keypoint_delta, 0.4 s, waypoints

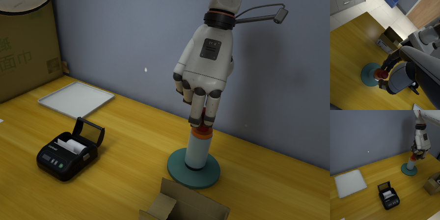R 134 316 507, 10 95 30, -36 32 -88, 36, tips 20 39 175, 33 96 178, 8 98 177, -15 61 79, -31 59 72. Camera 1262, 5 54 84, 100 -10 0

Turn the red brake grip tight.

R529500505389500494486502493t501497501i501501500m501500500r500497511l502497509
